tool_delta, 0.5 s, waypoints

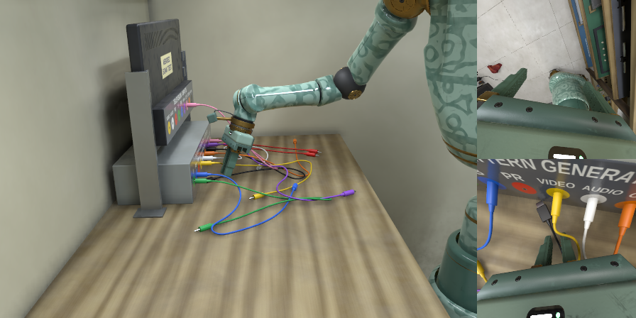R -55 433 1239, -35 93 -12, -33 0 94, 17. L 505 345 510, 0 100 0, -77 0 64, 110. Base. Camera 1230, -1 31 95, 100 5 0

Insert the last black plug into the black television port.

R499500502500500501483 L500500500 B500500501
